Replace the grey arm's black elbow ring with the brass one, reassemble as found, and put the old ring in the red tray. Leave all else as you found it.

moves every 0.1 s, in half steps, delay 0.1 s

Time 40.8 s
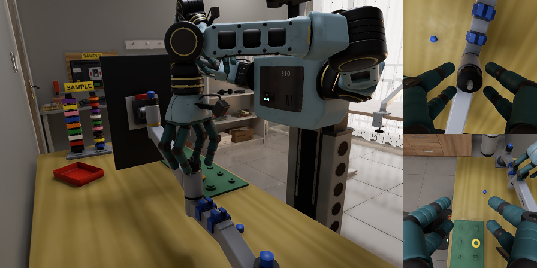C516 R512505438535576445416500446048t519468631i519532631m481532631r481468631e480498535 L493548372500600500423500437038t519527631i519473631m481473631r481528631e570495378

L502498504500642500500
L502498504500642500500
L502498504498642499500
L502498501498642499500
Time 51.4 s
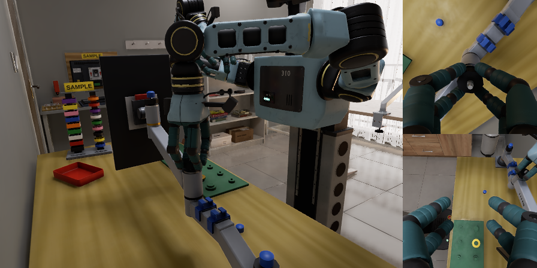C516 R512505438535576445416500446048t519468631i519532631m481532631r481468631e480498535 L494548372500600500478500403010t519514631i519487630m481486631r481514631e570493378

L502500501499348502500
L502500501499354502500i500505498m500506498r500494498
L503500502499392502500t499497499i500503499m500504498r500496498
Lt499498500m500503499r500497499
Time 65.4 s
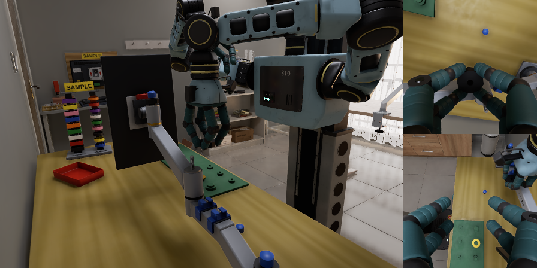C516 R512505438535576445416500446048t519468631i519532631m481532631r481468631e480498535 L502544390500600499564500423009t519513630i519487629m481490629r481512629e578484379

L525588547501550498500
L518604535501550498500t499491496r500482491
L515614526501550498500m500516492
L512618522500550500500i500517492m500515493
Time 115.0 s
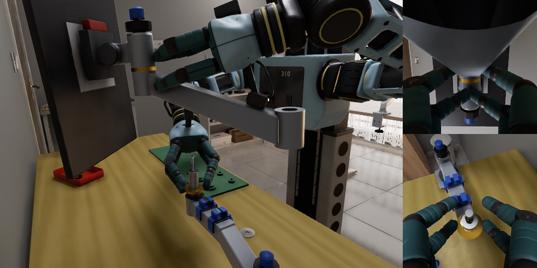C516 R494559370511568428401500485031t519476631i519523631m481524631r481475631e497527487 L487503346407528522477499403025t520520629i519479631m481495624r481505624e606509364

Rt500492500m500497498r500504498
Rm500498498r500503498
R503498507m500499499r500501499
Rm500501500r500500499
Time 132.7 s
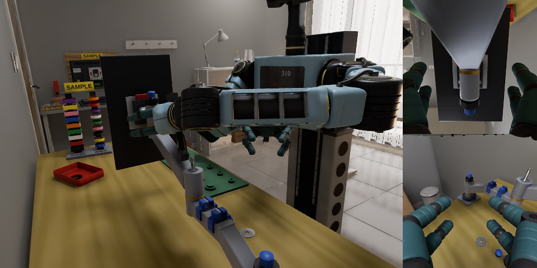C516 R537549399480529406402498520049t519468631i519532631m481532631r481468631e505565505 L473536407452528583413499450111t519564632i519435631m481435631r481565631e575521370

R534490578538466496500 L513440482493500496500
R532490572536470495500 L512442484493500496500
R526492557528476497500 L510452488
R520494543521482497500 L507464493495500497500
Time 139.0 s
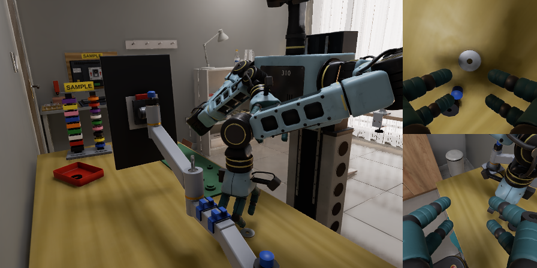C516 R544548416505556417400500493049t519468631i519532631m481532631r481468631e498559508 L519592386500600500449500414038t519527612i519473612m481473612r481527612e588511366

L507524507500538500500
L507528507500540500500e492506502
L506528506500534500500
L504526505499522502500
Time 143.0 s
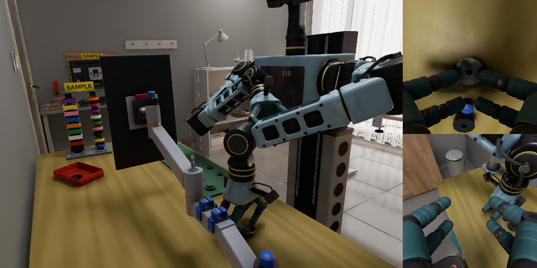C516 R545548416505556417400500493049t519468631i519532631m481532631r481468631e498560508 L520598387499600500428499431020t519517609i519481609m481487607r481513607e588513366

L501464503
L501472503
L501482503
hold
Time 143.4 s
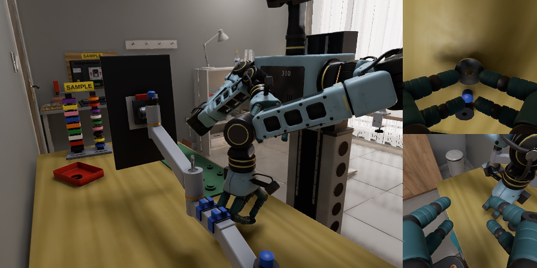C516 R545548416505556417400500493049t519468631i519532631m481532631r481468631e498560508 L520592387499600500428499431020t519517609i519481609m481487607r481513607e589511366

hold
hold
hold
L499488502500498500500
L497474501500496500500
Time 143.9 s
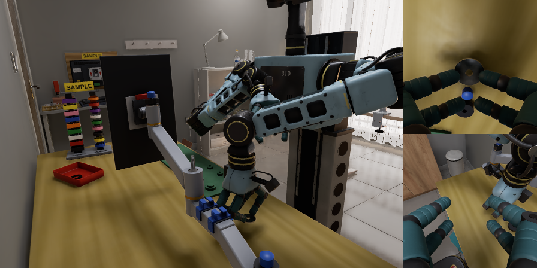C516 R544548416505556417400500493049t519468631i519532631m481532631r481468631e498560508 L520591387499600500428500431020t519517609i519481609m481487607r481513607e589511366

L494448498500492500500
L490426496500488500500
L487402494498482499500e501464506
L484386492498478499500e499456509
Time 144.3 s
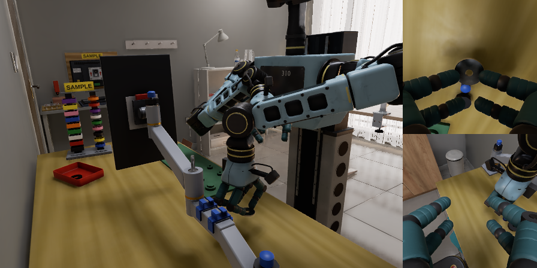C516 R544548416505556417400500493049t519468631i519532631m481532631r481468631e498560508 L519585387499600500430500428020t519517609i519481609m481487607r481513607e590509366

L481374493500476500500
L479370492501476498500
L479372492501478498500
L476380490499480497500
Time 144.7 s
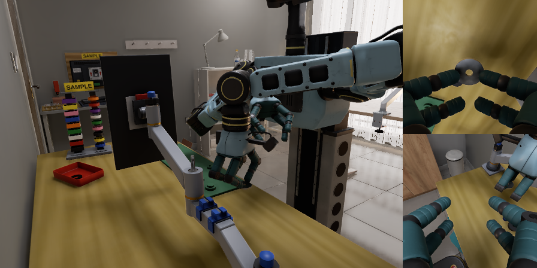C516 R544548416505556417400500493049t519468631i519532631m481532631r481468631e498560508 L516567385499600500440500420020t519517609i519481609m481487607r481513607e590502367

L465398488500482500500i500506497
L454418483500486500500
L440442479
L431462475
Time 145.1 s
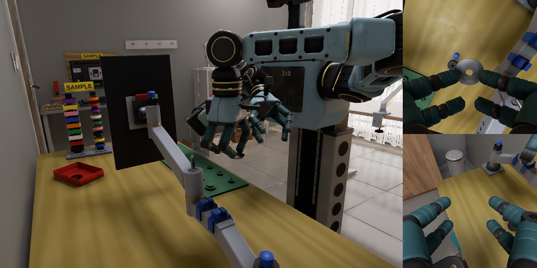C516 R545548416505556417400500494049t519468631i519532631m481532631r481468631e498560507 L511550383500600500448500415020t519517609i519481609m481487607r481513607e587497370

L423476473
L420486473497498501500
L424490474
L433492479
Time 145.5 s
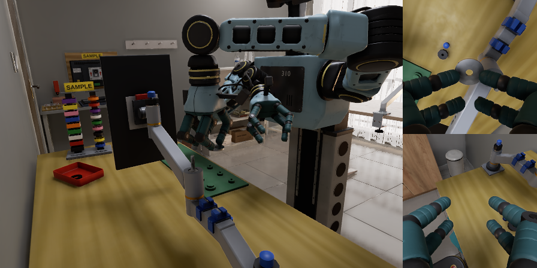C516 R544548416505556417400500494049t519468631i519532631m481532631r481468631e498560507 L500545378501600501450501414020t519517609i519481609m481487607r481513607e576495374

L449494484499500502500
L464496489
L478498493
hold
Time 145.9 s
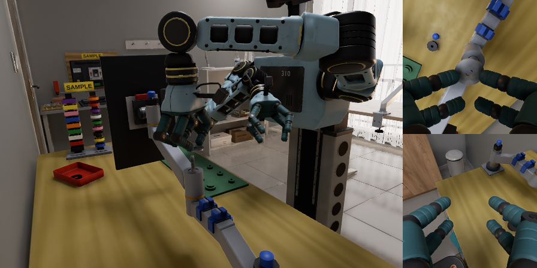C516 R544548416505556417400500494049t519468631i519532631m481532631r481468631e498560507 L491544375501600501450501413019t519517609i519481609m481487607r481513607e567496380

hold
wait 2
L502500504
L502502504
L504506505
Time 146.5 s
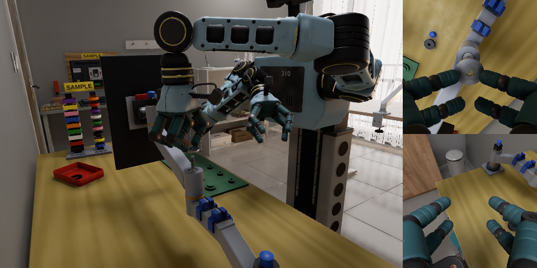C516 R544548416505556417400500493049t519468631i519532631m481532631r481468631e498560507 L489544374500600500450500414019t519517609i519481609m481487607r481513607e565496380

L504510505
L505512503
L503512502
L503510502e497498501
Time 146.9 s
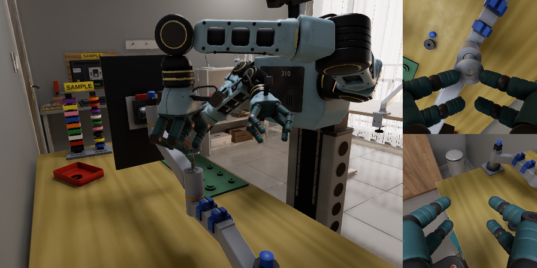C516 R544548416505556417400500493049t519468631i519532631m481532631r481468631e498560507 L489545375500600500450500413019t519517609i519481609m481487607r481513607e566497380

L502508504
L501506503
L501506503
hold
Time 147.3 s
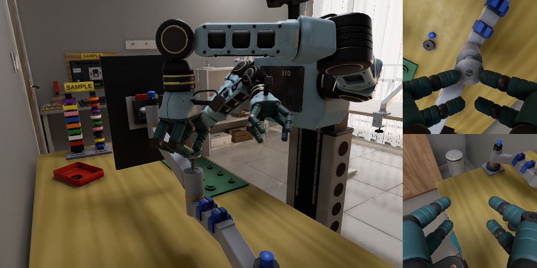C516 R544548416505556417400500493049t519468631i519532631m481532631r481468631e498559508 L490547375500600500450500413019t519517609i519481609m481487607r481513607e566497380

hold
hold
hold
L502504504
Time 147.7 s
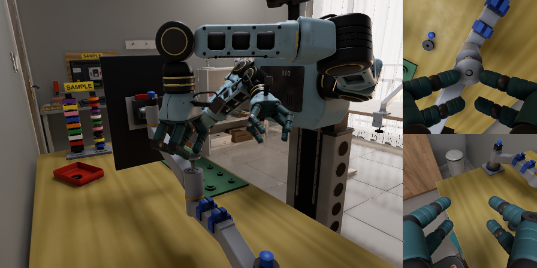C516 R544548416505556417400500493049t519468631i519532631m481532631r481468631e498559508 L489548374500600500450500413019t519517609i519481609m481487607r481513607e566497380

L502508504
L502516504
L501520503
L502522501
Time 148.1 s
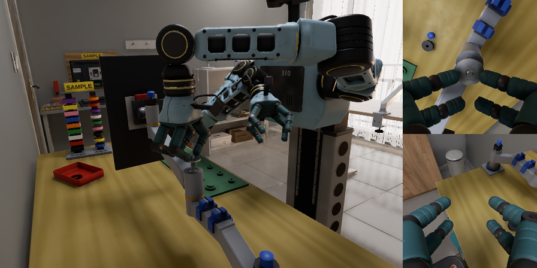C516 R544548416505556417400500493049t519468631i519532631m481532631r481468631e498559508 L490549375500600500450500413019t519517609i519481609m481487607r481513607e566497379

L502522501
L502520501
L501516503
L501510503
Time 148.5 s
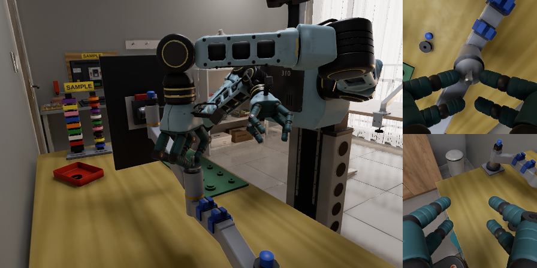C516 R544548416505556417400500493049t519468631i519532631m481532631r481468631e498559508 L490553374500600500450500413019t519517609i519481609m481487607r481513607e566499379

hold
hold
hold
hold
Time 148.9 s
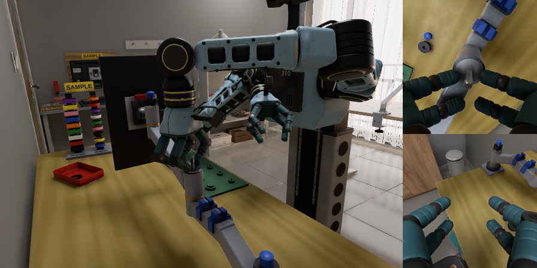C516 R544548416505556417400500493049t519468631i519532631m481532631r481468631e498559508 L489554374500600500450500413019t519517609i519481609m481487607r481513607e566499378

Lt500498499i500504498
Lt500499500i500501500
Lt500502500i500498500m500498500r500502500
Lt500504500i500496500m500496500r500504500
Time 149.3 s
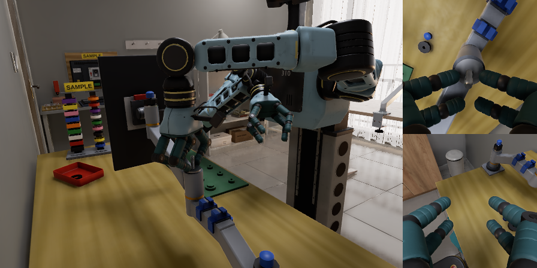C516 R544548416505556417400500493049t519468631i519532631m481532631r481468631e498559508 L489554374500600500450500413020t519517609i519481609m481487607r481513607e566499378

Lt500507500i500493500m500492501r500508501
Lt500509503i500492503m500488505r500512505
L502500504m500490505r500510505
Lm500493504r500507504
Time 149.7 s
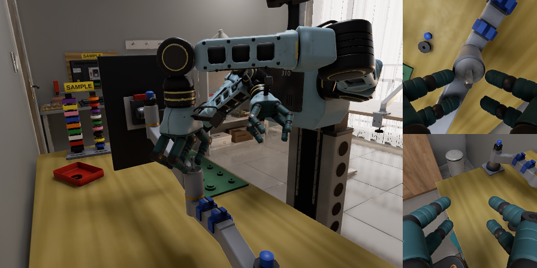C516 R544548416505556417400500493049t519468631i519532631m481532631r481468631e498559508 L489554374500600500450500413035t519526611i519474611m481478609r481523610e566499378

L502500504m500494503
Lm500493504r500502501
Lm500492504
Lm500491504
Lm500491504
Lm500491504
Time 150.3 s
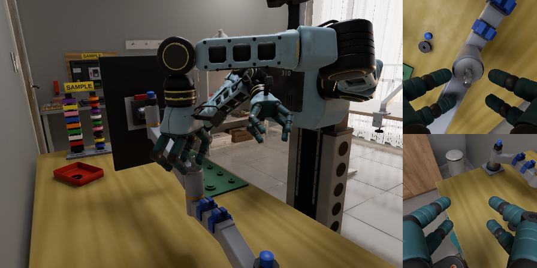C516 R545548416505556417400500493049t519468631i519532631m481532631r481468631e498559508 L490554374500600501450500413039t519528612i519472612m481475610r481528612e566499378

Lm500491504
Lm500490504
Lm500490505
L501500506t500509508i500489509m500477512r500511509
L501492506t500517517i500480519m500464520r500520519
L501480506t500516516m500467519
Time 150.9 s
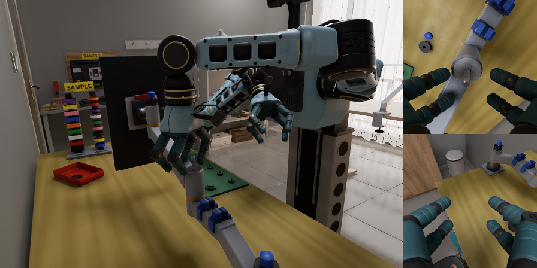C516 R545548416505556417400500493049t519468631i519532631m481532631r481468631e498559508 L490553374499600501450500413050t519533618i519467617m481472615r481533618e566499378

L500472507m500470514
L497466508t500505504r500504503
L495452511m500472501
L499442509m500479498
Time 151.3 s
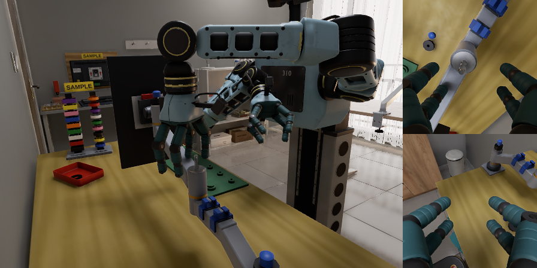C516 R544548416505556417400500493049t519468631i519532631m481532631r481468631e498560508 L490547374500600502450501413079t519547631i519452631m481453634r481548631e566497379

L502440504m500498498
L506452502m500507499
Lm500509499
L501486503m500506499
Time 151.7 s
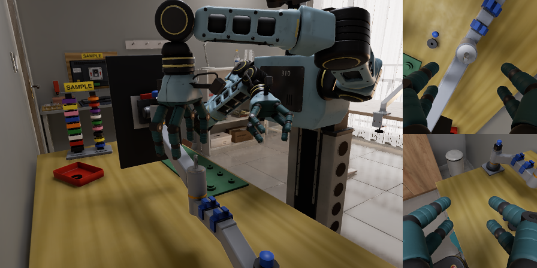C516 R545548416505556417400500494049t519468631i519532631m481532631r481468631e498559508 L490539375500600500450500413080t519548631i519452631m481447632r481548631e566494381

hold
hold
Lm500501500
hold
Li500499500
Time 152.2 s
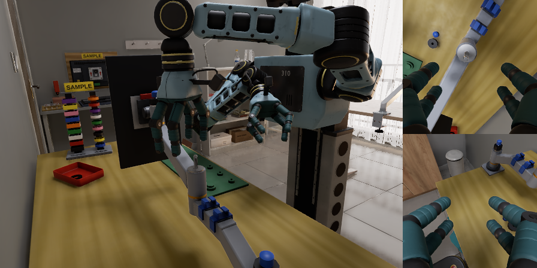C516 R545548416505556417400500493049t519468631i519532631m481532631r481468631e498559508 L490538375500600500450500413080t519548631i519452631m481452631r481548631e565493381

Lt500503501i500496501m500497501r500504501
Lt500510501i500490501m500490501r500510501
Lt500514500i500486500m500485500r500515500
Lt500513499i500486499m500486499r500514499
Lm500491499
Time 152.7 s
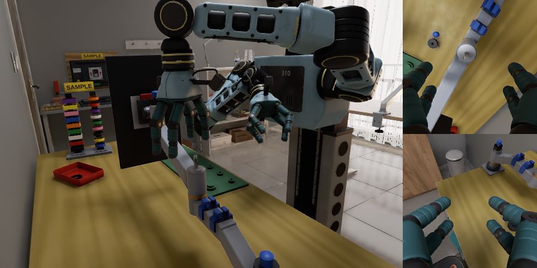C516 R544548416505556417400500493049t519468631i519532631m481532631r481468631e498559508 L490538375500600500450500413103t519560632i519441632m481440632r481560632e565493381

hold
hold
hold
L508498510t500492500i500509500m500509500r500491500
L515498517500502500500t500488500i500512500m500513500r500487500
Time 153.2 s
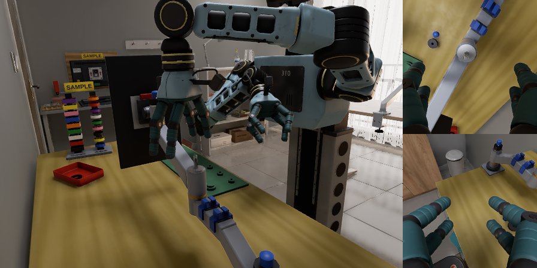C516 R544548416505556417400500493049t519468631i519532631m481532631r481468631e498559508 L490538375500600500450500413111t519565631i519434631m481434631r481566631e565493381

L529498533500506500500t500489500i500512500m500512500r500488500
L542496546500508500500t500490500i500511500m500511500r500489500
L557496560498512499500t500489500i500511500m500512500r500488500
L567496570498512499500t500490500i500511500m500512500r500488500
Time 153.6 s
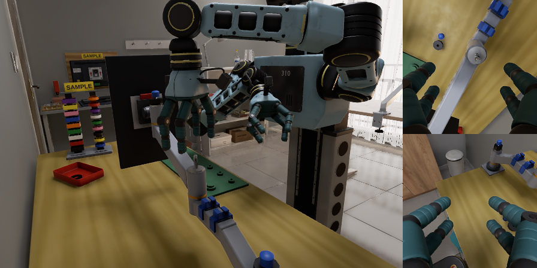C516 R544548416505556417400500493049t519468631i519532631m481532631r481468631e498559508 L494538379500600500447500415085t519550632i519449631m481449631r481551631e569493379

L571498575500514500500t500490500i500511500m500511500r500488500
L571504575500514500500t500490500i500511500m500511500r500488500e551490480
L562520567501514498500t500489500i500511500m500511500r500488500
L550538560501514498500t500489500i500511500m500512500r500488500
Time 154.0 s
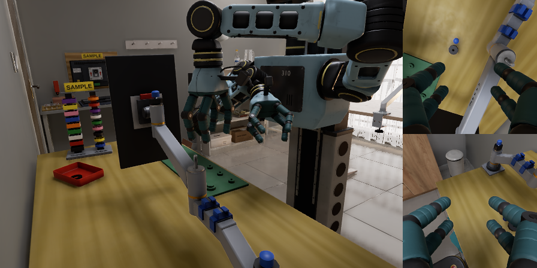C516 R545548416506556417400500493049t519468631i519532631m481532631r481468631e498559508 L504538390499600499441498419059t519537632i519462631m481463631r481537631e578491375

L534564547501514498500t500489500i500512500m500512500r500489500
L518586535501514498500t500494500i500505500m500505500r500495500
L507602526501514498500t500496500i500506500m500505500r500496500
L502610523501514498500t500496499i500505499m500505499r500495499
